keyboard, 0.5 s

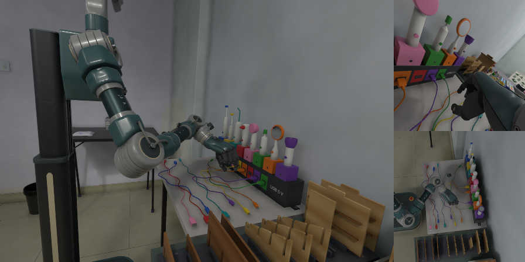R 145 258 696, 33 94 -8, 78 -32 -54, 16, tips 15 25 124, 15 69 126, 6 43 74, -10 40 66, -22 39 60. Base. Camera 355, 1 17 99, 100 -6 0

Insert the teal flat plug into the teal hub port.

> a15 f5 s55 k13 q13 j7 x1
